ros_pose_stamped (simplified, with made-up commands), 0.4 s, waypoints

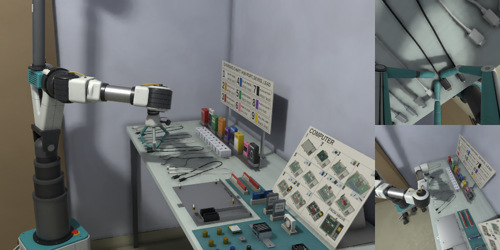R 484 -175 -21, 0 0 -100, -100 1 0, 16, tips 0 -14 167, 12 7 167, -13 7 168. Base. Camera -619 -1906 796, 57 76 -31, 80 -60 1
pose: {position: {x: 0.4839, y: -0.1754, z: -0.0206}, orientation: {x: 0.703, y: -0.711, z: 0.003, w: 0.000}}
gripper: {position: 0.0159}
thumb: {thumb_x: 0.0000, thumb_y: -0.0143, thumb_z: 0.1672}
index: {index_x: 0.0123, index_y: 0.0072, index_z: 0.1673}
middle: {middle_x: -0.0127, middle_y: 0.0070, middle_z: 0.1677}
base: {forward: 0.0000, left: 0.0000, turn_left: 0.000}

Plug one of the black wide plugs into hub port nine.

pose: {position: {x: 0.4832, y: -0.1751, z: -0.0218}, orientation: {x: 0.703, y: -0.711, z: 0.002, w: 0.001}}
gripper: {position: 0.0101}
thumb: {thumb_x: 0.0000, thumb_y: -0.0074, thumb_z: 0.1672}
index: {index_x: 0.0119, index_y: 0.0068, index_z: 0.1684}
middle: {middle_x: -0.0112, middle_y: 0.0065, middle_z: 0.1668}
base: {forward: -0.0001, left: 0.0000, turn_left: 0.000}
